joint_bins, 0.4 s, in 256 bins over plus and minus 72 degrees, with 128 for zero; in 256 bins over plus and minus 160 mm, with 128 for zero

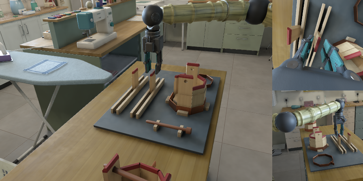R joints 100 49 83 81 -83 -92 -50, 861 -368 143, 0 0 -100, -99 14 0, 34. Torso joints 596. Camera 670 530 532, 26 -84 -48, -96 -27 -5

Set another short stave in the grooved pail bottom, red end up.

126 128 128 129 126 130 128 0 127
